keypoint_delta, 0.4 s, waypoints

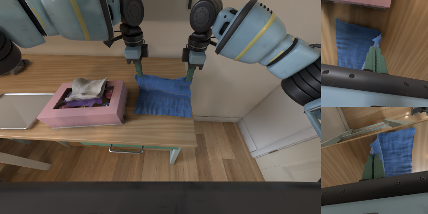R 123 284 384, -1 100 1, -8 1 -100, 2. L -90 277 403, 1 100 0, 4 0 100, 2. Base. Head 0 52. Camera 401, 0 79 62, 100 0 0

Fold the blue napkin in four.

R500503503500500496500500505 L499502503500500505500500496 B500500500 E500500
